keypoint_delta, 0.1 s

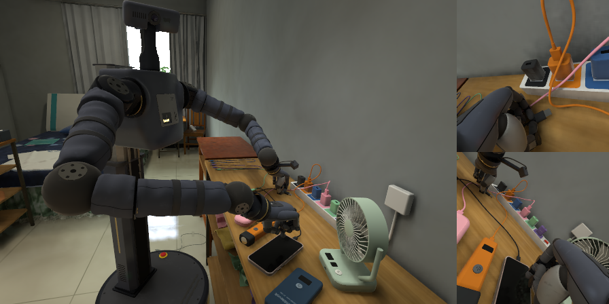R 164 388 541, 31 94 10, 81 -32 50, 0, tips 21 44 80, 17 46 124, 6 43 75, -10 40 66, -21 34 61. L 253 447 909, 10 99 -5, -59 2 -81, 0, tips 17 -37 106, 19 -55 108, 6 -43 75, -10 -40 66, -22 -39 59. Base. Camera 442, 1 28 96, 100 -3 0

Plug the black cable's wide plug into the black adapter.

R501500500t500500500i500501501m500500500r500500500l500500500 L500503501500500500500500500t500503500i500505500m500499499r500499500l501500500
